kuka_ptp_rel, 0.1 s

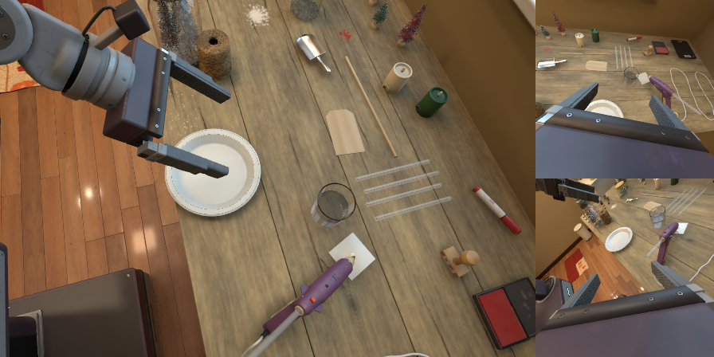R joints 29 22 97 51 83 78, 444 -167 1021, 21 77 -61, 86 -44 -26, 110. L joints 10 8 102 35 31 131, 559 192 1063, 70 -19 -69, -26 -96 -1, 110. Torso joints 551. Camera 527 -43 1477, 18 33 -93, 96 -28 9

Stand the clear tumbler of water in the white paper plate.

L: PTP_REL {A1 -1.34, A2 4.01, A3 -2.10, A4 1.48, A5 -1.95, A6 -1.26}
